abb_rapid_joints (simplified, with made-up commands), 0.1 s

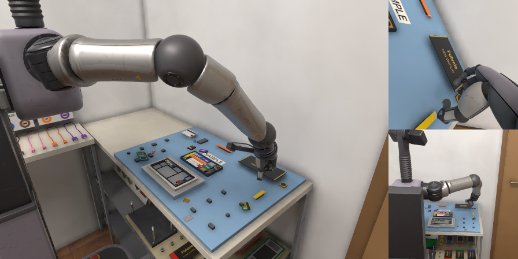R joints 105 61 27 73 -20 -17 -61, 518 -401 53, -3 -5 -100, 94 34 -4, 21, tips 14 16 91, 14 62 91, 6 37 62, -8 34 55. Torso joints 795. Base. Camera -28 -756 486, 56 72 -40, 78 -62 -2
MoveAbsJ [104.5,60.8,26.6,73.4,-20.0,-16.7,-61.3], v10, fine, tool0;
g_MoveTo 20.5;
Set_thumb [13.6,16.4,90.8];
Set_index [13.7,62.0,91.4];
Set_middle [5.5,37.0,62.3];
Set_ring [-8.2,33.5,55.3];
Set_torso [794.7];
Set_base [0.0,0.0,0.0];

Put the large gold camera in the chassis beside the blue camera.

MoveAbsJ [88.5,51.5,35.1,51.4,-8.9,-17.5,-53.4], v1000, fine, tool0;
Set_thumb [13.5,16.2,90.8];
Set_middle [4.7,37.1,61.6];
Set_ring [-8.2,33.5,55.4];
Set_base [-0.1,0.0,0.0];
